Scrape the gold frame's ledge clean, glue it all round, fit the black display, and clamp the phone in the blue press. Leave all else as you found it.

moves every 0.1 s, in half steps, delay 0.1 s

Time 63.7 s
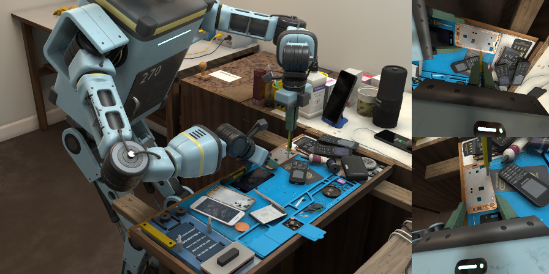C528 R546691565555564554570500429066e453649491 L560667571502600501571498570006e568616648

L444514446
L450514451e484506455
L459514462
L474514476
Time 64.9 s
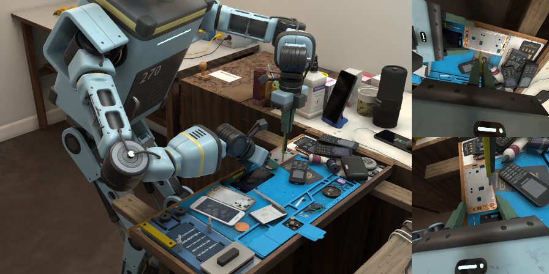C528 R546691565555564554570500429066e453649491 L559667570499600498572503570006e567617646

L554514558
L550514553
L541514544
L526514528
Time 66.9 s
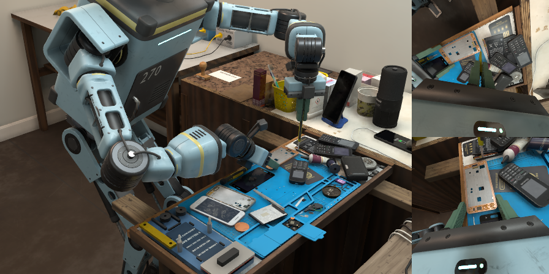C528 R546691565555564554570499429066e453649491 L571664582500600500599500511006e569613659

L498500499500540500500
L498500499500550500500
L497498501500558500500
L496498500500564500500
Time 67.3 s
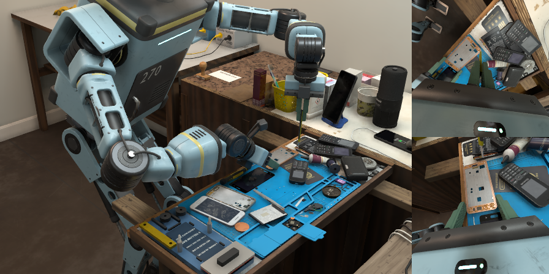C528 R546691565555564554570499429066e453649491 L570664582500600500597500477006e569613659

L498500499500564500500e501490498
L498500499500554500500
L498500499500544500500
L497500501500532500500
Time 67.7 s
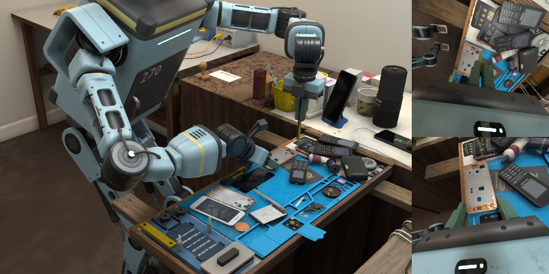C528 R546691565555564554570499429066e453649491 L570664582500600500579500438006e570612659

L500500500500520500500
hold
L500500500500502500500
L500500500
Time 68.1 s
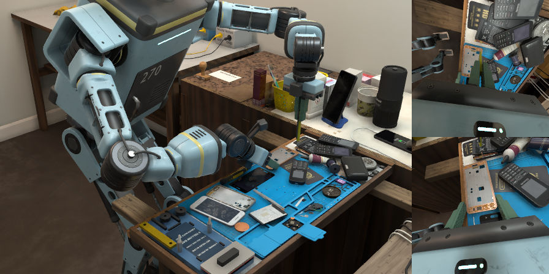C528 R546691565555564554570499429066e453649491 L570664582500600500570500429006e570612659

hold
L500502500
L498510499
L498520499
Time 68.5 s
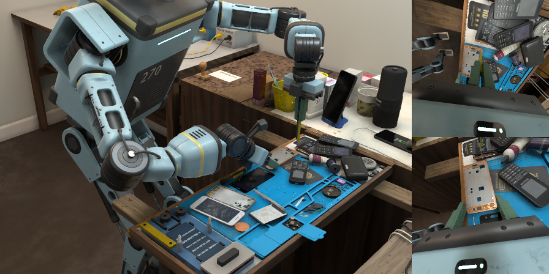C528 R546691565555564554570499429066e453649491 L569664582500600500570500429006e570612659

L498522499
L497520501
L488516512
L475516523
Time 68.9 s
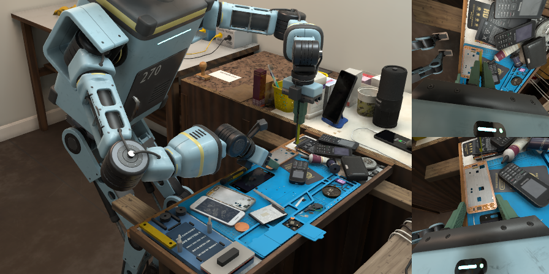C528 R546691565555564554570499429066e453649491 L569666582501600499570499429006e569613659

L465516536
L458516544
L459516542
L464516538e499500520
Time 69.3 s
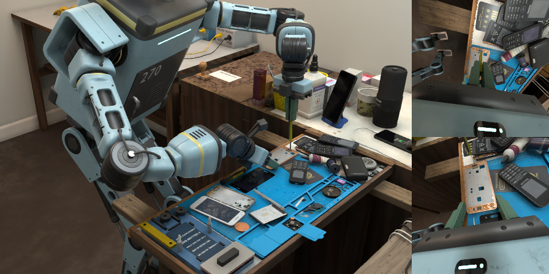C528 R546691565555564554570499429066e453649491 L563667588503600496570495429006e569614666

L476516526
L488514514508500506500
hold
hold
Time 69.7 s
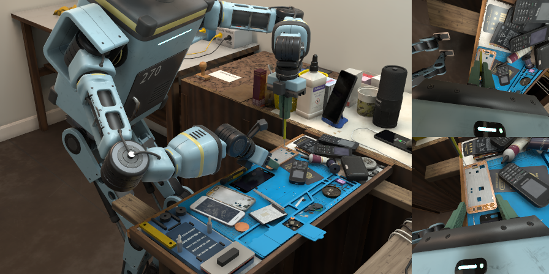C528 R546691565555564554570499429066e453649491 L560667591503600497570496429006e569613669

hold
L510514494
L524514478
L540514464
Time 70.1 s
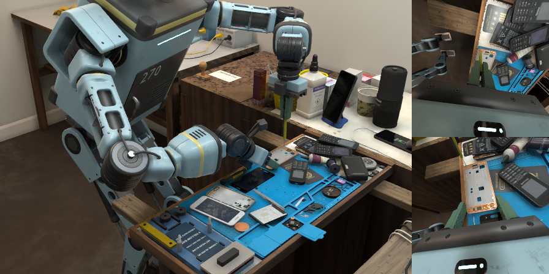C528 R546691565555564554570499429066e453649491 L561667590500600500570500429006e569613668

L549514455
L548514457
L541514462
L527514477
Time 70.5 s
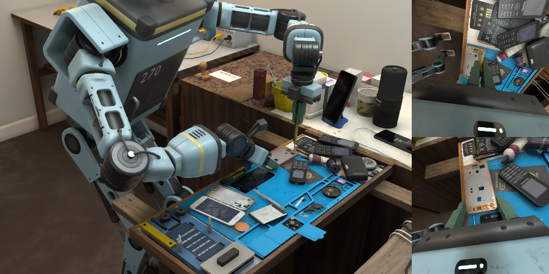C528 R546691565555564554570499428066e453649491 L569667582499600501570502429006e569613659

L511514492
L493514510
L478514527
L464514542
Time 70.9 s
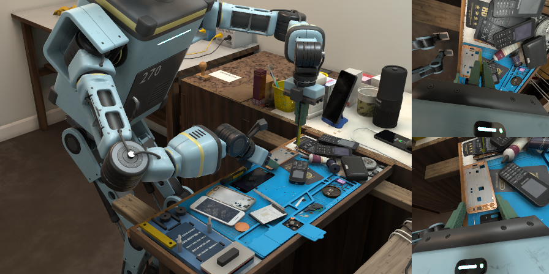C528 R546691565555564554570499429066e453650491 L569667581501600499570499429006e569613657

L453514550e499502542
L454514549
L460514541
L475514528
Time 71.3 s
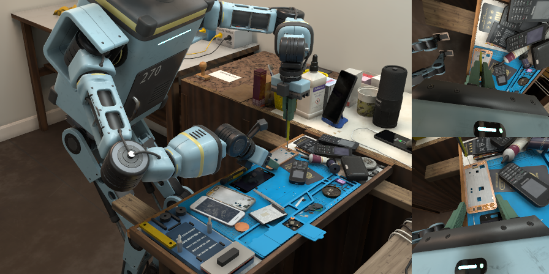C528 R546691565555564554570500429066e453649491 L561667590502600498570497429006e569613667

L489514513
L510514494
L525514477
L541514462
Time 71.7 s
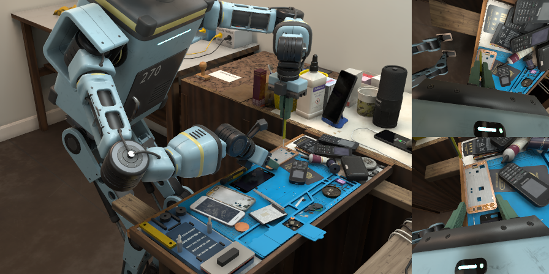C528 R546691565555564554570500429066e453649491 L560667591500600500570501429006e569613668

L550514453
L548514457
L541514462
L527514477
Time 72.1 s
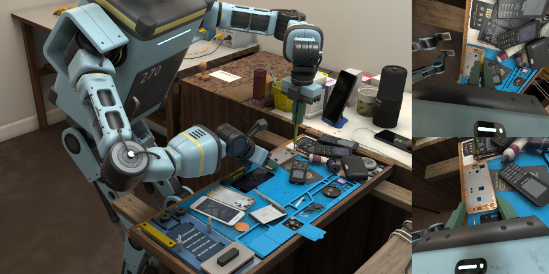C528 R546691565555564554570500429066e453649491 L569667582498600501570502429006e569613659

L511514492
L493514510
L478514527e501502534
L462514541e500502545
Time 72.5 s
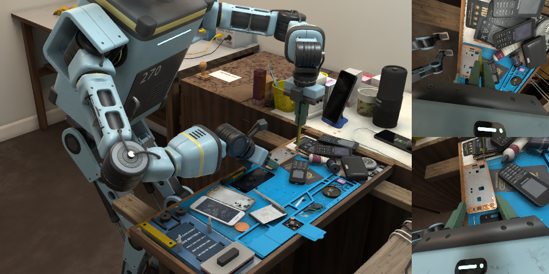C528 R546691565555564554570500429066e453649491 L569667581501600499570499429006e569614657

L453514550e499504542
L454514549
L459514542
L475514528
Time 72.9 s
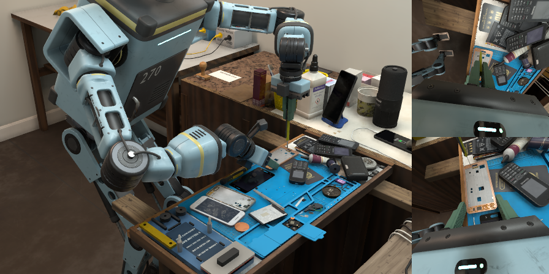C528 R546691565555564554570500429066e453649491 L561667590502600498570497429006e569613667

hold
hold
hold
L494496504
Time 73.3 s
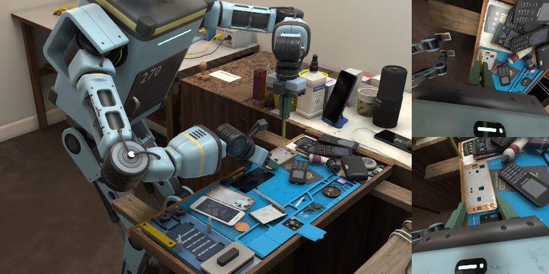C528 R546691565555564554570500429066e453649491 L559667592502600498570497429006e569614669

L487482496
L470478465
L449488435
L436496417e497498407
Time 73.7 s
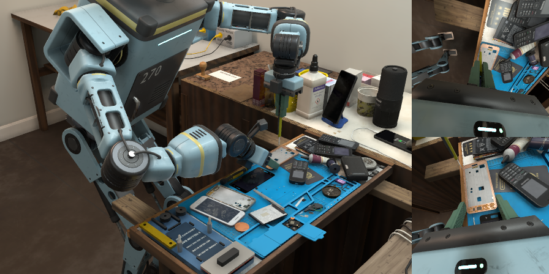C528 R546692565555564554570499429066e453649491 L554664587500600500570500429006e570613665

L432500416
L438506423
L448516437
L469524463
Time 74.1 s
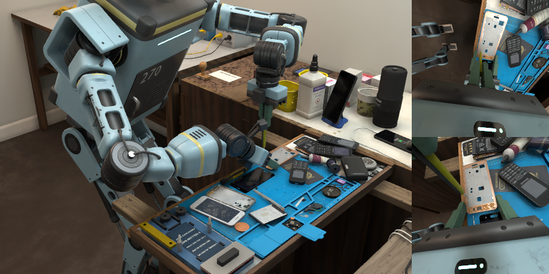C528 R546692565555564554570499429066e453649491 L541665570500600501570500429006e567613644

L490528484
L511518487
L522514477
L534514468
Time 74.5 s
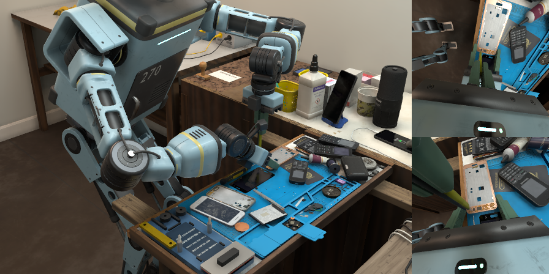C528 R546692565555564553570499429066e453649491 L539667566499600502570502429006e565615638

L540514464
L539514466
L535514470
L524514483
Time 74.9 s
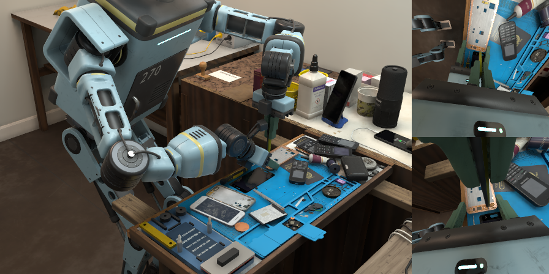C528 R546692565555564554570500429066e453649491 L546667559498600502570502429006e564615633

hold
hold
hold
L494514513e506502516
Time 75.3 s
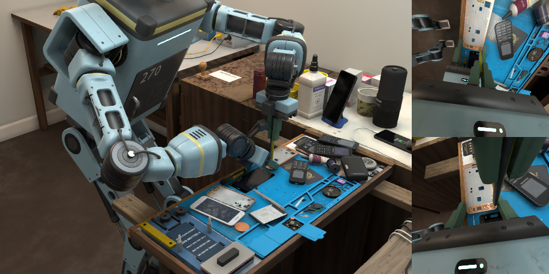C528 R546692565555564554570500429066e453649491 L547667558498600501570502429006e563615632

L480514528e508504524
L465514541e510506529
L457514548
L457514548
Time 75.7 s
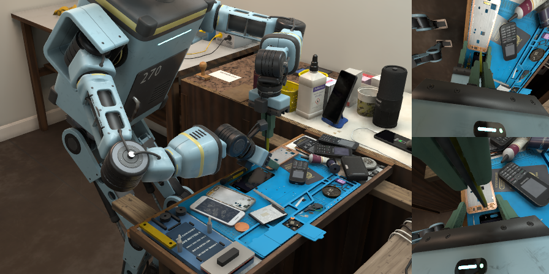C528 R546692565555564554570500429066e453649491 L542667563502600498570497429006e565614636

L464514542
L477514529
L492514512
L510514494
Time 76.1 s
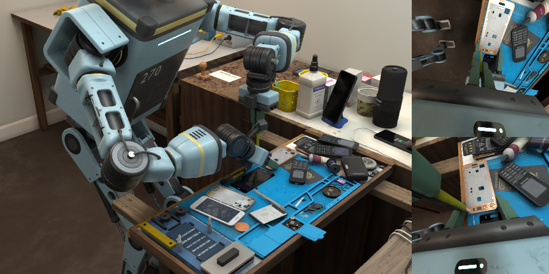C528 R546692565555564554570500429066e453650491 L537667568502600498570497429006e566615640

L526514479
L539514466
L547514458
L546514460
